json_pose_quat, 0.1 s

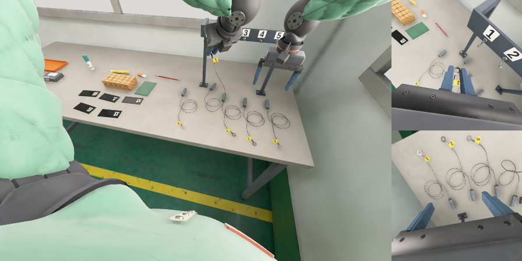R 688 -90 190, 0 0 -100, 0 100 0, 110. L 676 156 282, 49 41 -77, 65 -76 1, 16. Camera 133 26 521, 57 21 -79, 34 -94 0
{"right": {"position": [0.688, -0.090, 0.190], "rotation": [0.001, 0.000, -1.000, 0.001], "gripper": 0.110}, "left": {"position": [0.676, 0.156, 0.282], "rotation": [0.114, -0.881, -0.328, -0.322], "gripper": 0.016}}

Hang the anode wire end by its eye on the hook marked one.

{"right": {"position": [0.688, -0.090, 0.191], "rotation": [0.001, 0.000, -1.000, 0.000]}, "left": {"position": [0.684, 0.159, 0.299], "rotation": [0.095, -0.897, -0.251, -0.351], "gripper": 0.000}}
